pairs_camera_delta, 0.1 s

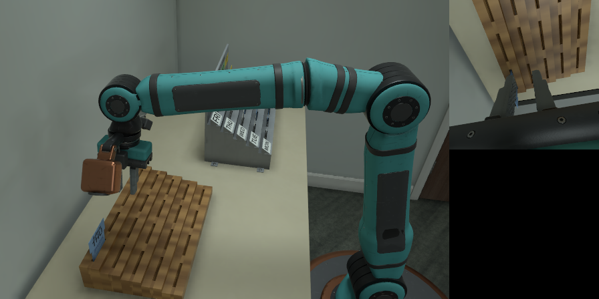R -231 89 902, -10 87 48, 98 16 -8, 24. Base. Camera 812, 4 -82 -58

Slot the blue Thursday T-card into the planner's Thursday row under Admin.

position x=-41 y=+43 z=-33 rotation rx=-0.1 ry=-0.3 rz=+0.5 | base forward=+0 left=+0 turn_left=+0.0
